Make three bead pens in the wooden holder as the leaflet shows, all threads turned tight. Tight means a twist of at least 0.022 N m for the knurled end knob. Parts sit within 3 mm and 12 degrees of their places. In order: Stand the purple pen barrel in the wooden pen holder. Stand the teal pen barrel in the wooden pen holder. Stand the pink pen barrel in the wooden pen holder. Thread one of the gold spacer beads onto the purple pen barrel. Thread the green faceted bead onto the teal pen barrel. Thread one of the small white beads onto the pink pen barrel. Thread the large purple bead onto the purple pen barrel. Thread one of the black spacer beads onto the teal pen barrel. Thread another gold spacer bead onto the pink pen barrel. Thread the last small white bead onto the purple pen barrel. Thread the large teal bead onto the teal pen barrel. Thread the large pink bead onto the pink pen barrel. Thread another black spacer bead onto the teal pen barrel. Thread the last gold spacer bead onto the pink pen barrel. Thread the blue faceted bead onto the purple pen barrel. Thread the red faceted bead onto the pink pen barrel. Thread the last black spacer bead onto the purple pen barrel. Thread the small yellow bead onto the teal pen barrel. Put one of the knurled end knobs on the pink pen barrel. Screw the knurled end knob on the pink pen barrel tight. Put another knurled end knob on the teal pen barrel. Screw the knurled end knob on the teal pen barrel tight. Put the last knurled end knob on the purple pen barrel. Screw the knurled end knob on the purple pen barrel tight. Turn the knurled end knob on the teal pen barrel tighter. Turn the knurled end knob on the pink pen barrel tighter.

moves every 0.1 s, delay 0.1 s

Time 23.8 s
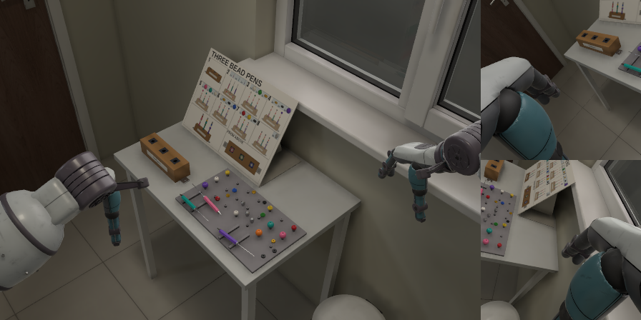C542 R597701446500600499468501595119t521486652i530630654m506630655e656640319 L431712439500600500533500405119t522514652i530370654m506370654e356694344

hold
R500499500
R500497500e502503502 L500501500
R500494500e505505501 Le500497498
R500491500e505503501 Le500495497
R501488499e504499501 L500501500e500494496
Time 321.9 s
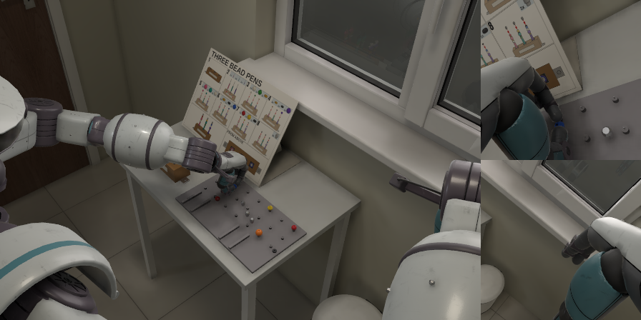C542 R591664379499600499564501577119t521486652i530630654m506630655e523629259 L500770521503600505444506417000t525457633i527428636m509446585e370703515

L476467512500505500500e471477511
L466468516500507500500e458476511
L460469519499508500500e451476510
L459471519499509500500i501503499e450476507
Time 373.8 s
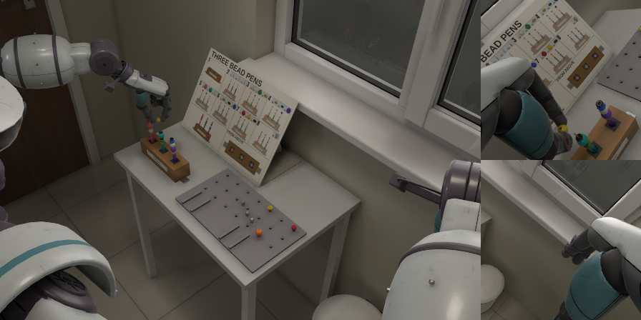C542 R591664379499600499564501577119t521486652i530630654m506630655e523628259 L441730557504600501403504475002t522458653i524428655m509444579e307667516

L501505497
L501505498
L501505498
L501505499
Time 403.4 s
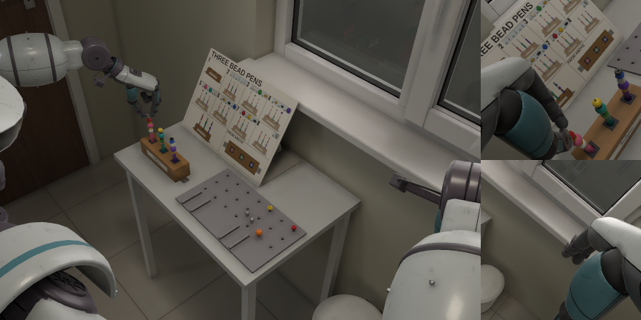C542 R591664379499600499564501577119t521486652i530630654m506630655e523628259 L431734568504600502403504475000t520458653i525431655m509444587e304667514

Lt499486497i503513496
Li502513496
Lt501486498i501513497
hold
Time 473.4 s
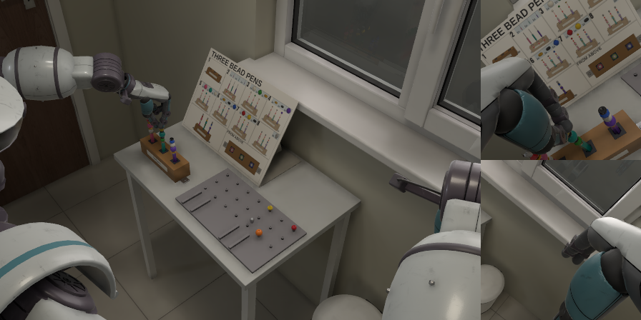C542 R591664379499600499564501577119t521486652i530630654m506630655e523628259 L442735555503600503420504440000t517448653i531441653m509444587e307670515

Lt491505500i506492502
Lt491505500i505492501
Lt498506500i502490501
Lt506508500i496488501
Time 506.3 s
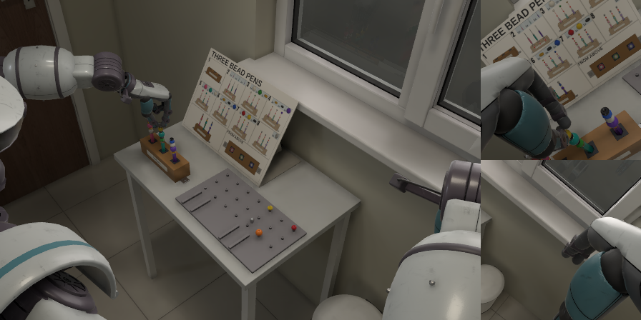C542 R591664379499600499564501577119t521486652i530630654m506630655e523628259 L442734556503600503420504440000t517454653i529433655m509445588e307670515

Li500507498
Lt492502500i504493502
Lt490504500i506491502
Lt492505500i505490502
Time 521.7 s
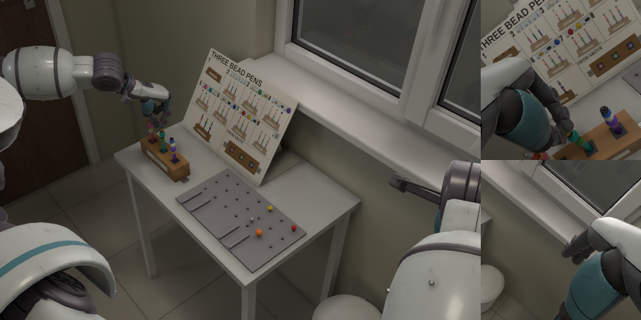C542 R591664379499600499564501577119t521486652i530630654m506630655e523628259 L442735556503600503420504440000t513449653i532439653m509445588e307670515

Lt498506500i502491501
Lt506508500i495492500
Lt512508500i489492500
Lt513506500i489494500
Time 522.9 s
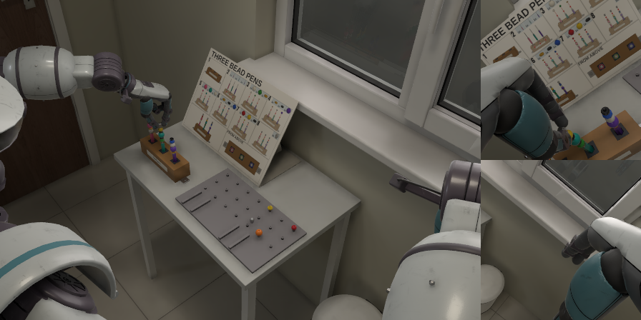C542 R591664379499600499564501577119t521486652i530630654m506630655e523628259 L442735556503600503420504440000t520456653i525430655m509445588e307670515

Lt498486497i504512496
Lt498487497
Lt499487498i502511497
Li501507498
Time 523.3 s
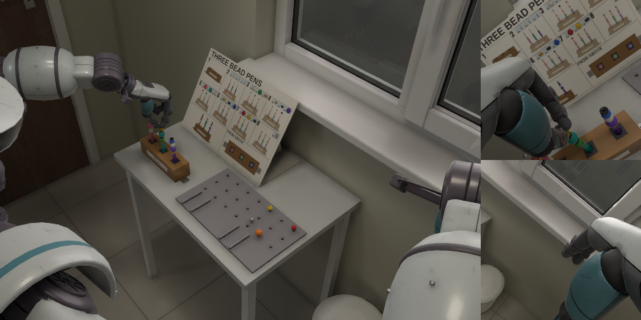C542 R591664379499600499564501577119t521486652i530630654m506630655e523628259 L442735555503600502420504440000t516450652i530438653m509445588e307670515

Lt494500500i504495502
Lt492503500i506492503
Lt491504500i507491503
Lt496505500i504492502
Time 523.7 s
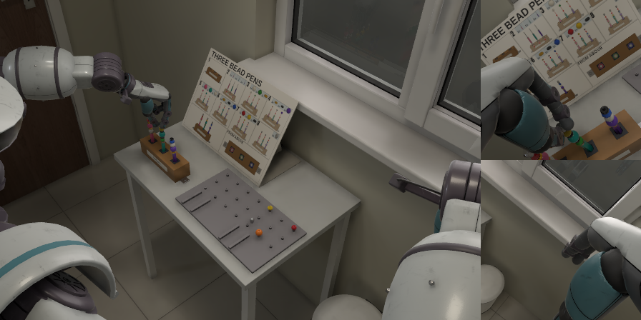C542 R591664379499600499564501577119t521486652i530630654m506630655e523628259 L442735556503600503420504440000t512450653i533438653m509445588e307670515

Lt502507500i497493500
Lt510508500i491492500
Lt513507500i488493500
Lt511503500i491498500
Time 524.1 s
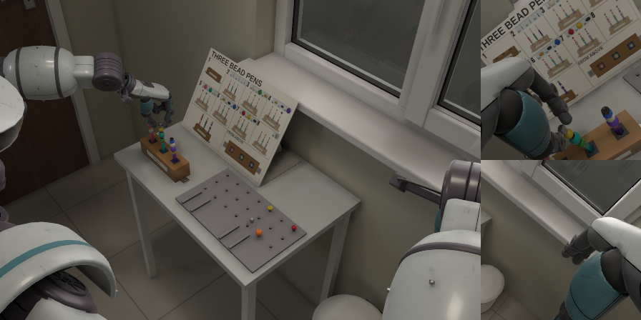C542 R591664379499600499564501577119t521486652i530630654m506630655e523628259 L442735556503600503420504440002t514458653i531426655m509445588e307670515

Lt506496499i496505499
Lt503489498i500511498
Lt501486497i501513497
Lt499488497i502512497
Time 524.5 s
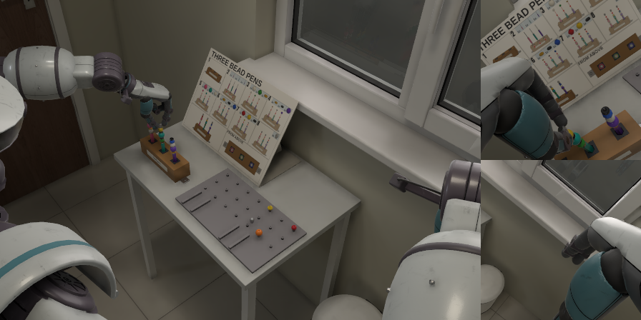C542 R591664379499600499564501577119t521486652i530630654m506630655e523628259 L442735556503600503420504440000t522457653i524428655m509445588e307670515

Lt498489497
Lt498489497i503512496
Lt498488497i504512496
Lt498487497
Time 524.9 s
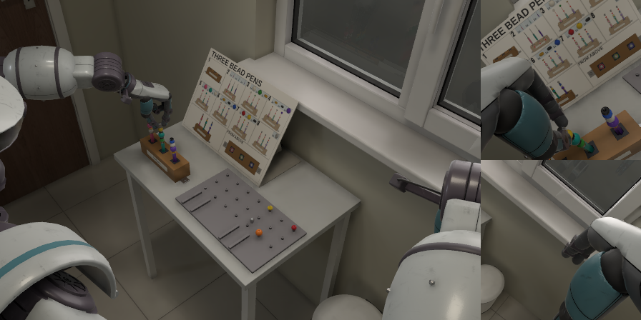C542 R591664379499600499564501577119t521486652i530630654m506630655e523628259 L442735556503600503420504440000t520456653i526429655m509445588e307670515

Lt498486497i504512496
Lt499487498i502512497
Lt500488498i502510498
Lt500490498
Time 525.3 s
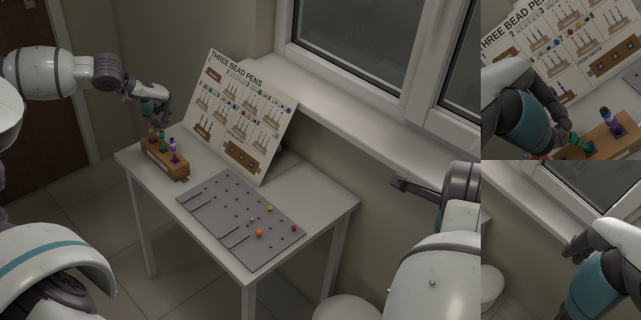C542 R591664379499600499564501577119t521486652i530630654m506630655e523628259 L442735556503600503420504440000t517450653i531440652m509445588e307670515

Lt492501500i504493502
Lt490504500i506491502
Lt491504500i505490502
Lt499507500i501491501
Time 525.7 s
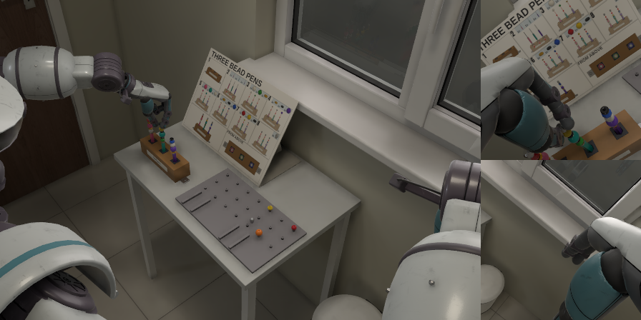C542 R591664379499600499564501577119t521486652i530630654m506630655e523628259 L442735556503600503420504440000t509451653i535435654m509445588e307670515

Lt507508500i494492501
Lt513508500i489493500
Lt512505500i489496500
Lt508499499i494502499
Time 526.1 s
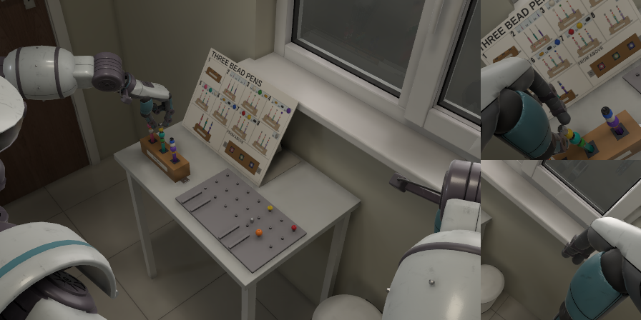C542 R591664379499600499564501577119t521486652i530630654m506630655e523628259 L442735556503600503420504440004t517459653i528425655m509445588e307670515

Lt504491498i499509498
Lt502487497i501513497
Lt499488497i502512497
Lt498489497
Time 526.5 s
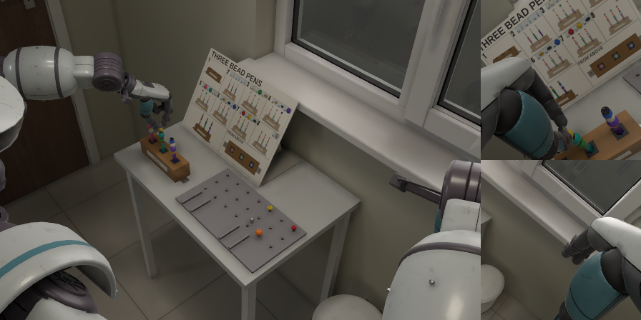C542 R591664379499600499564501577119t521486652i530630654m506630655e523628259 L442735556503600503420504440000t522456653i524429654m509445588e307670515

Lt498489497i502511497
Lt498488497i503512497
Lt498487497
Lt498486497i504512496
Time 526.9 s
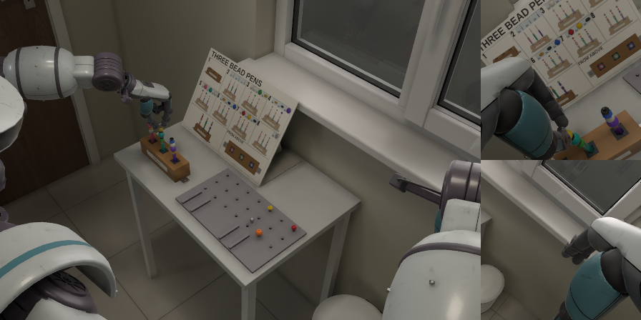C542 R591664379499600499564501577119t521486652i530630654m506630655e523628259 L442735556503600503420504440000t520456653i526429655m509445588e307670515

Li503512496
Lt499487498
Li501508498
Lt494500500i504495502
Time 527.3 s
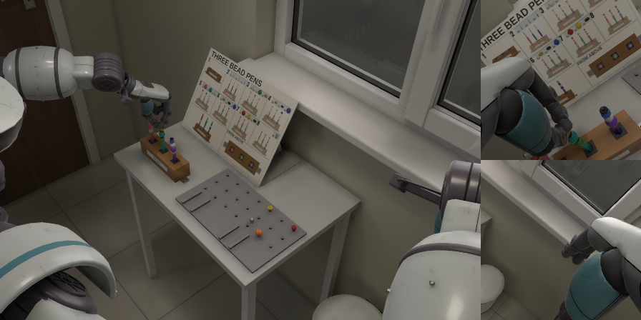C542 R591664379499600499564501577119t521486652i530630654m506630655e523628259 L442735556503600503420504440000t517450652i530439652m509445588e307670515

Lt491503500i506492503
Lt491504500i507491503
Lt497505500i503492501
Lt504507500i496492500
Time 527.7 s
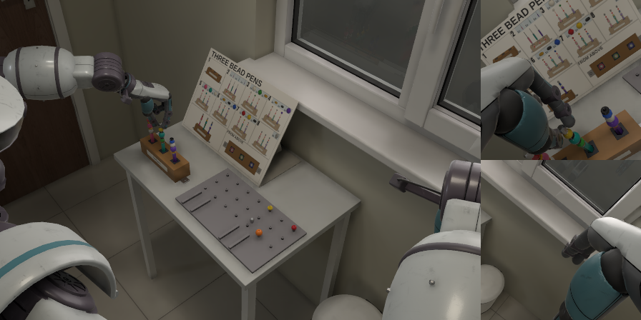C542 R591664379499600499564501577119t521486652i530630654m506630655e523628259 L442735556503600503420504440000t508452653i537433655m509445588e307670515

Lt511508500i490492500
Lt513507500i488493500
Lt510502500i492499500
Lt505494499i497506499
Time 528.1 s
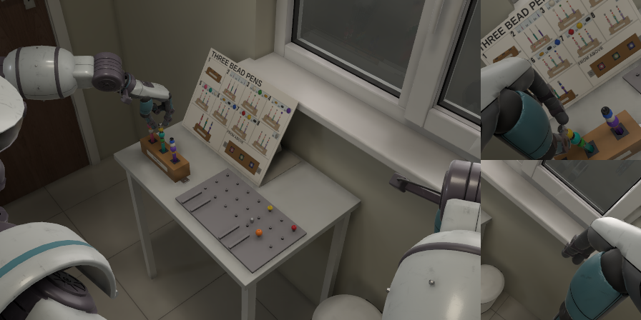C542 R591664379499600499564501577119t521486652i530630654m506630655e523628259 L442735556503600503420504440005t520460653i526424655m509445588e307670515

Lt502488498i500512498
Lt501487497i501513497
Lt498489497i502512497
Lt498489497
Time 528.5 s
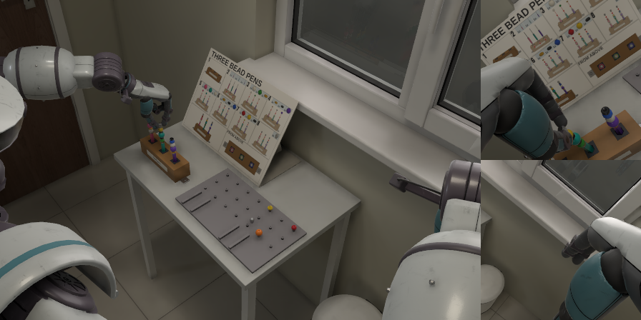C542 R591664379499600499564501577119t521486652i530630654m506630655e523628259 L442735556503600503420504440000t522456653i524429655m509445588e307670515

Lt498488497i503512497
Lt498487497i504512496
Lt497487497i504512496
Lt498486497i504513496
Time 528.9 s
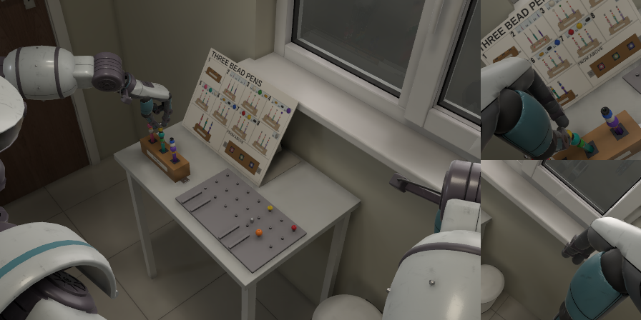C542 R591664379499600499564501577119t521486652i530630654m506630655e523628259 L442735556503600503420504440000t519455653i527430655m509445588e307670515

Lt499487498
Lt500488498i502508498
Li501504499
Lt492502500i505492503
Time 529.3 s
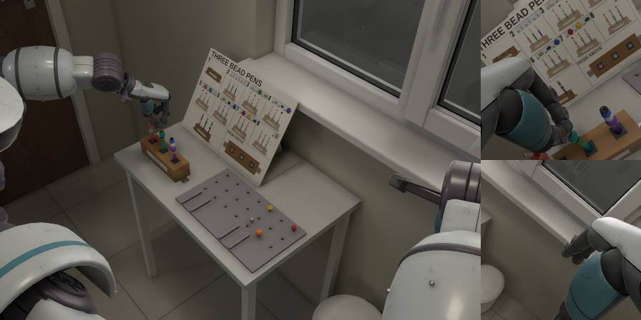C542 R590664379499600499564501577119t521486652i530630654m506630655e523628259 L442735555503600503420504440000t517448653i531442652m509445588e307670515

Lt489504500i506490503
Lt492505500i505490503
Lt500507500i499491501
Lt508509500i492492500
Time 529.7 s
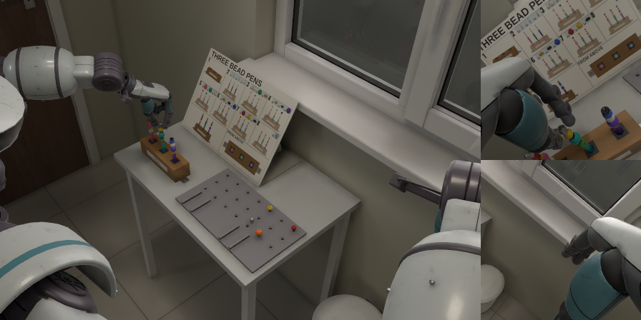C542 R591664379499600499564501577119t521486652i530630654m506630655e523628259 L442735556503600503420504440000t508452653i537432655m509445588e307670515

Lt513508500i488493500
Lt511504500i490497500
Lt507497499i495503499
Lt504490498i500510498
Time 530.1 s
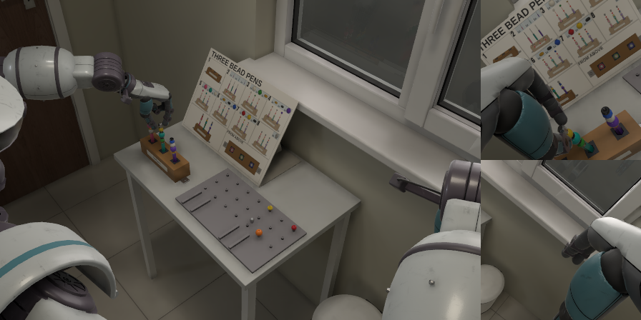C542 R591664379499600499564501577119t521486652i530630654m506630655e523628259 L442735556503600503420504440005t521460653i524425655m509445588e307670515

Lt502487497i502513497
Lt499489497i502512497
hold
Lt498489497
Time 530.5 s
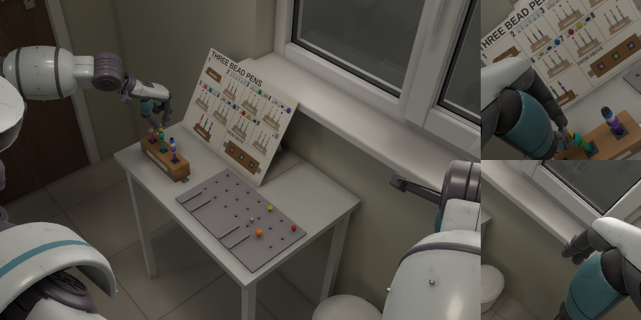C542 R591664379499600499564501577119t521486652i530630654m506630655e523628259 L442735556503600503420504440000t521456653i525429655m509445588e307670515

Lt499488497i503511497
Lt498488497
Lt498487497i503512496
Li503512496
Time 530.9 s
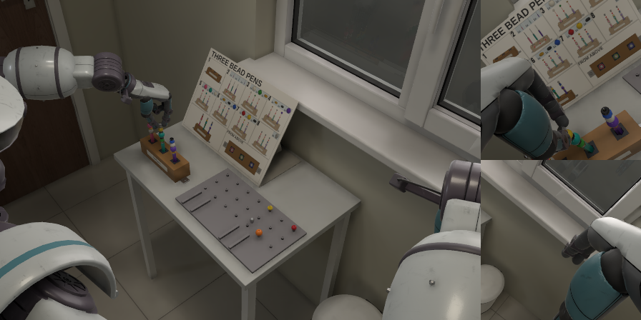C542 R591664379499600499564501577119t521486652i530630654m506630655e523628259 L442735556503600503420504440000t519455653i527429655m509445588e307670515

hold
Lt500488497i501511496
Lt497501500i502497500
Lt495505500i503493501
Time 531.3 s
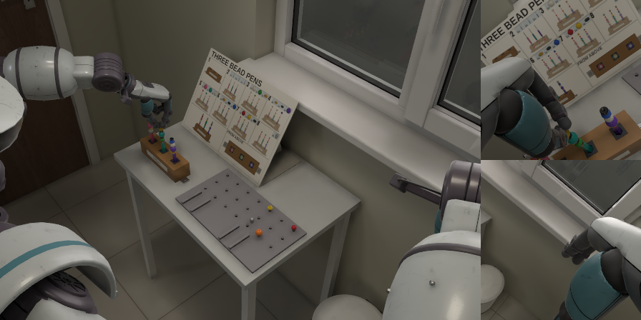C542 R591664379499600499564501577119t521486652i530630654m506630655e523628259 L442735556503600502420504440000t516451652i530436653m509445588e307670515

Lt496506500i504491502
Lt499505500i500493501
Lt505505500i496495500
Lt508504500i492496500
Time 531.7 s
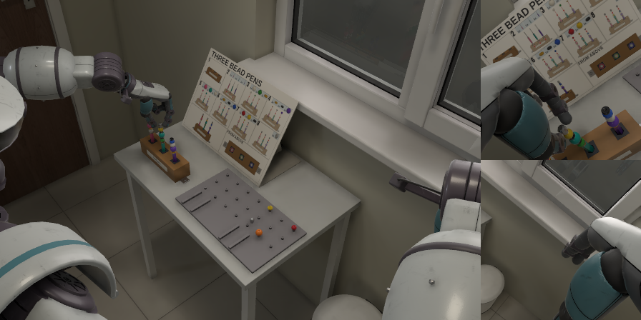C542 R591664379499600499564501577119t521486652i530630654m506630655e523628259 L442735556503600503420504440001t513458652i532427655m509445588e307670515

Lt508503500i492498500
Lt506498500i496502500
Lt503492499i499509499
Lt502487498i502513498
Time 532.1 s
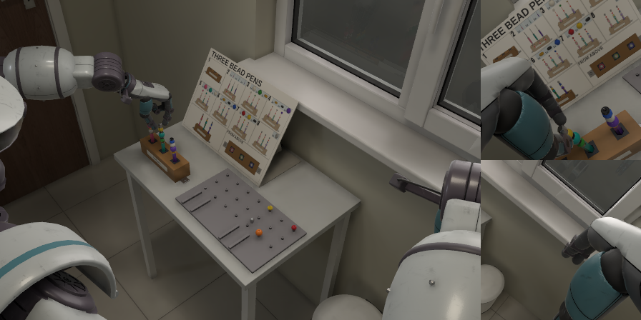C542 R591664379499600499564501577119t521486652i530630654m506630655e523628259 L442735556503600503420504440004t522460653i524425655m509445588e307670515

Lt499488497i502513497
hold
L500501500
Lt499489497
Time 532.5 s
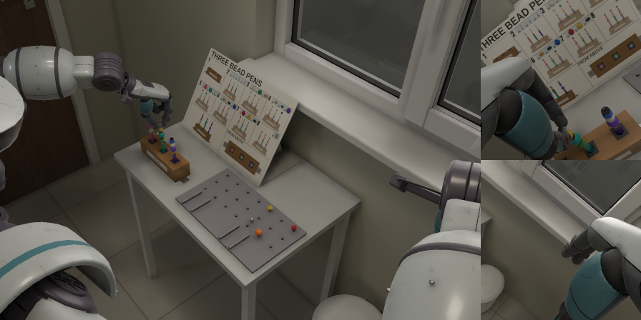C542 R591664379499600499564501577119t521486652i530630654m506630655e523628259 L442735556503600503420504440000t521456653i525429655m509445588e307670515

hold
hold
Li502511496
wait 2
Lt499500500i501500500
Lt499503500i501497500
Lt498505500i501495500
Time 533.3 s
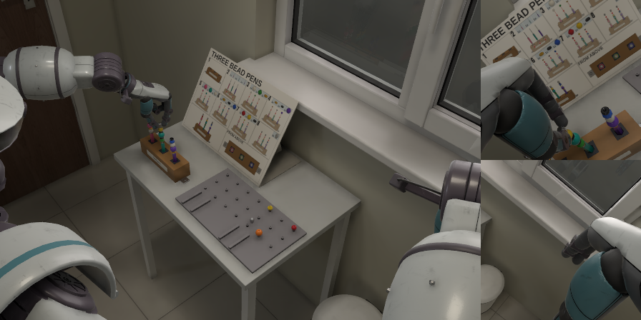C542 R591664379499600499564501577119t521486652i530630654m506630655e523628259 L442735556503600503420504440000t520456653i525428655m509445588e307670515

Lt499504500
Lt501503500i499497500
Lt502501500i498499500
Lt503501500
Lt502498500i499502500
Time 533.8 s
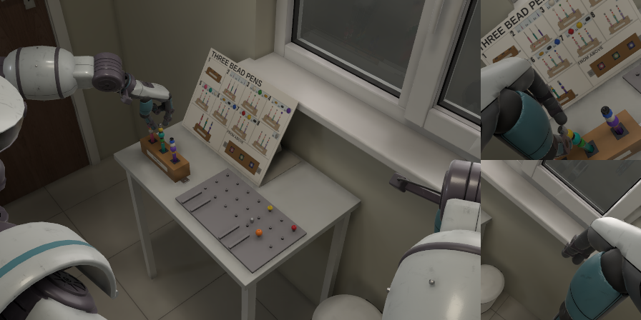C542 R591664379499600499564501577119t521486652i530630654m506630655e523628259 L442735556503600503420504440006t520461653i525424655m509445588e307670515

Lt502494499i500506499
Lt501488498i501512498
Lt502486497i502513497
Lt499489497i502512497
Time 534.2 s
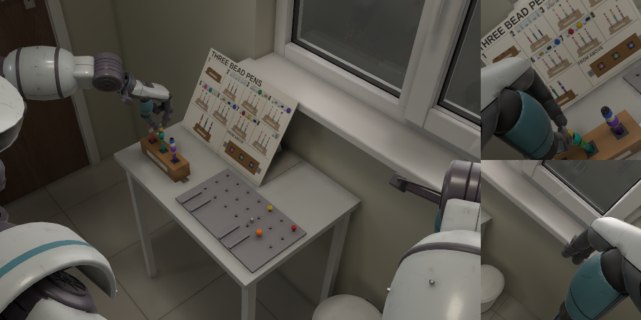C542 R591664379499600499564501577119t521486652i530630654m506630655e523628259 L442735556503600503420504440000t522457652i524428655m509445588e307670515

hold
hold
hold
hold
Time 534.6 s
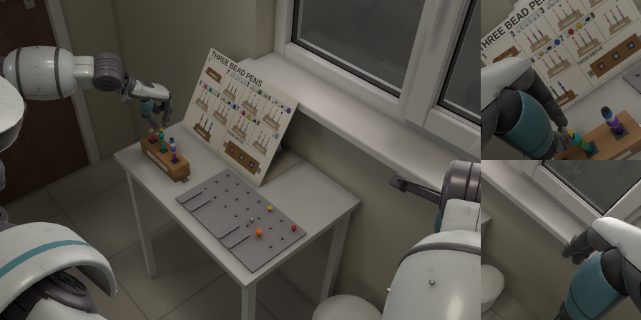C542 R591664379499600499564501577119t521486652i530630654m506630655e523628259 L442735556503600503420504440000t521456653i524429655m509445588e307670515

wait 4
Lt501492498i501508498
Lt500499499i500501499
Lt500505500i500495500
hold
hold
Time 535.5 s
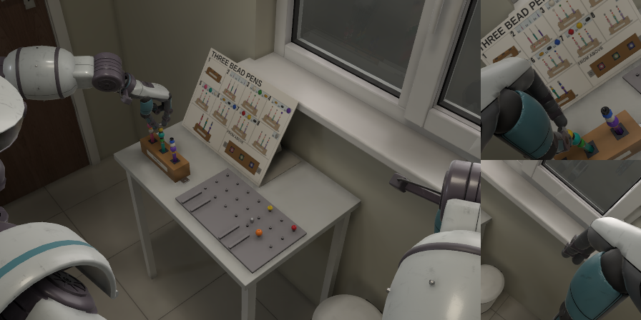C542 R591664379499600499564501577119t521486652i530630654m506630655e523628259 L442735556503600503420504440000t521457653i524428655m509445588e307670515

hold
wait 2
Lm500500502
Lt500500501i499499500m499501505
hold
